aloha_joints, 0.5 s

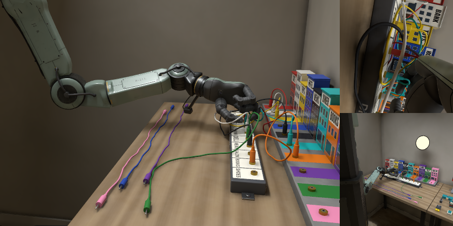R joints 20 12 90 -59 -50 -9, 600 -390 65, -17 -90 -40, 96 -24 12, 4, tips 23 40 128, 24 73 130, 8 52 87, -13 50 77. Torso joints 541. Base. Camera 12 -1022 330, 46 84 -28, 88 -48 -1
[0.353, 0.217, 1.564, -1.032, -0.869, -0.163, 0.03, 0.023, 0.040, 0.128, 0.024, 0.073, 0.130, 0.008, 0.052, 0.087, -0.013, 0.050, 0.077, 0.541, 0.000, 0.000, 0.000]

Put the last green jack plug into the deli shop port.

[0.425, 0.204, 1.817, -0.718, -1.072, -0.354, 0.08, 0.023, 0.036, 0.129, 0.023, 0.077, 0.131, 0.008, 0.052, 0.090, -0.013, 0.049, 0.079, 0.541, 0.000, 0.000, 0.000]
